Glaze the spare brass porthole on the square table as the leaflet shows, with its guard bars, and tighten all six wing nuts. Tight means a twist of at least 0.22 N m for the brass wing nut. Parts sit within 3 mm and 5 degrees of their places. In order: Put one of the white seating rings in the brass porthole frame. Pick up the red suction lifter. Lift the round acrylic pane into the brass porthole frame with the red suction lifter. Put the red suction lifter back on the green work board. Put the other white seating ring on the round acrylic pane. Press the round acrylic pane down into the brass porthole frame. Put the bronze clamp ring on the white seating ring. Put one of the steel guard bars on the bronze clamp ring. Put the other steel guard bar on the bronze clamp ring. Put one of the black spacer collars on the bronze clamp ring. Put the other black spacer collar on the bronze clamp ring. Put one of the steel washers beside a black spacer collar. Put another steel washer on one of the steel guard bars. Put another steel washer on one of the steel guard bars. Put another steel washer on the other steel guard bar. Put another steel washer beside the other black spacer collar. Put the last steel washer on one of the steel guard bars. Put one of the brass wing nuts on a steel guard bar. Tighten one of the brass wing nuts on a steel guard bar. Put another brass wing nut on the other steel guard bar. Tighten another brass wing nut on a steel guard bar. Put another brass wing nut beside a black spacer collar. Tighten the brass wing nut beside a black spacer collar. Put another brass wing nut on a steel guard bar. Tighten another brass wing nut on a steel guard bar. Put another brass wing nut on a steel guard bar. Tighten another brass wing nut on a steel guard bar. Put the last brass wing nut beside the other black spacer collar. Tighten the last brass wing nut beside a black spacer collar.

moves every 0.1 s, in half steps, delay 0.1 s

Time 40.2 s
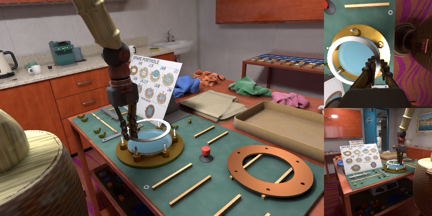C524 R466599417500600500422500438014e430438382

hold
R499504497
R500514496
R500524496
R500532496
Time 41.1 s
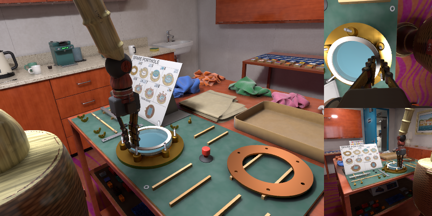C524 R466609417500600500422500438014e435444388

hold
hold
hold
hold
R499500497498500499510
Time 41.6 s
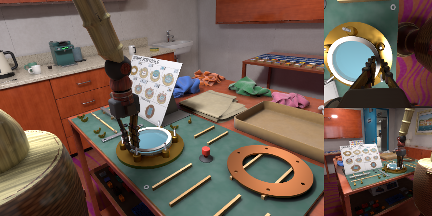C524 R466609417501600500422501438014e435444388

R499498497498500499508
hold
hold
hold
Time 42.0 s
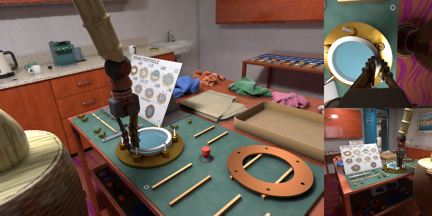C524 R466609417501600499422500438017e435444388

hold
R501500498
hold
hold
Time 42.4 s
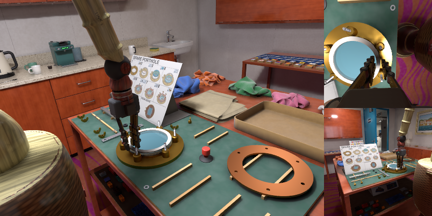C524 R466609417501600499422501438022e435444388

hold
R499492497
R501482498
R504468497
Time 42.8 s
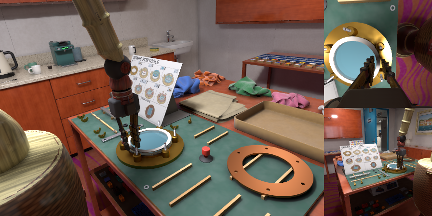C524 R466608417501600499422500438022e435444388

R509456496500500500540
R525452495
R545454491
R571464489
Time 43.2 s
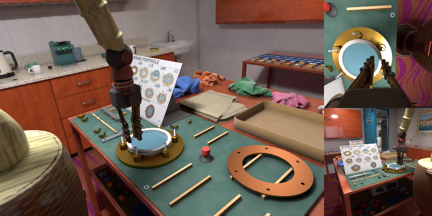C524 R471598416501600500422501438025e432438382

R590474487
R604484486
R612490483500500500500
R615494482
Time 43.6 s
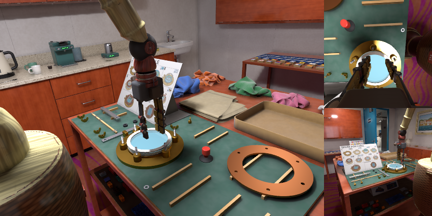C524 R493595414500600500422500438057e442440380

R615494482
R614496484
R614498484
R614500484
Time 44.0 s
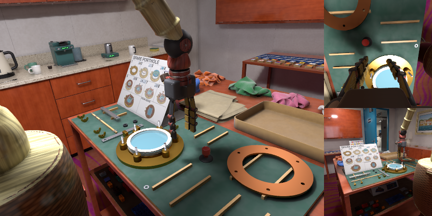C524 R515595411499600500422500438062e452445380

R614502484
R614504484
R613504486
R615506487
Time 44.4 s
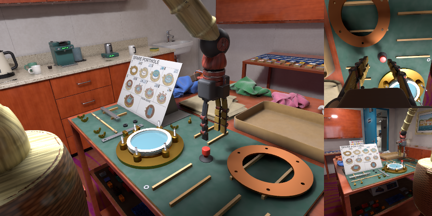C524 R543596407499600500422499438062e470456379

R613508486
R611512485
R611514485
R609520489501500498500
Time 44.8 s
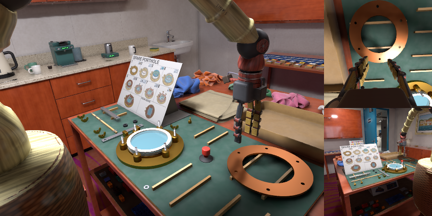C524 R568599404499600500422499438062e485470378

R605524489
R589526489
R572524492
R549518496
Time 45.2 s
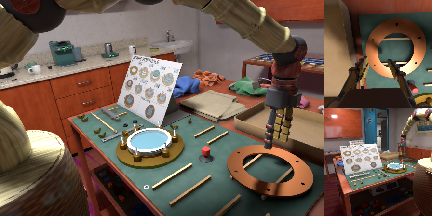C524 R588605401499600500422499438062e497489377

R530512499
R512504499
hold
hold
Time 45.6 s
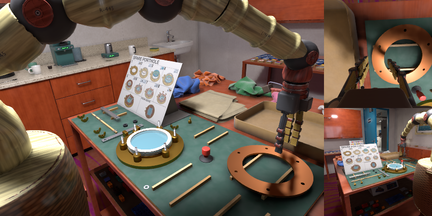C524 R593607400500600500422500438062e499494377

hold
hold
hold
R495496502
R494496504
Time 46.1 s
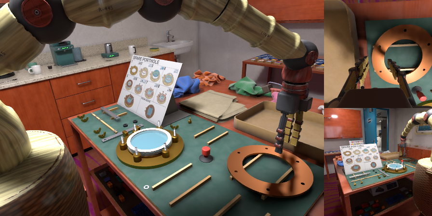C524 R593607401500600500422500438062e499494377

hold
hold
hold
R496508500
R496520500
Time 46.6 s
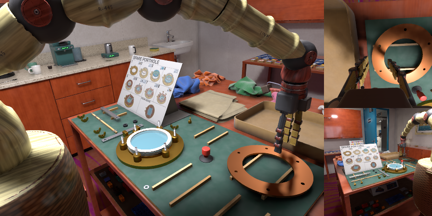C524 R593607401500600500422500438062e499493378

R496534500
R496538500500500500460
R496530500500500500460
R498516499499500497460
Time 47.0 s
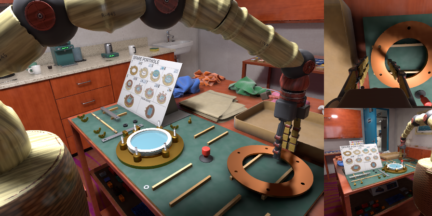C524 R592615401499600500422500438062e501499378

R498504499
R496498500500500500460
R496494500500500500460
R496494500500500500490
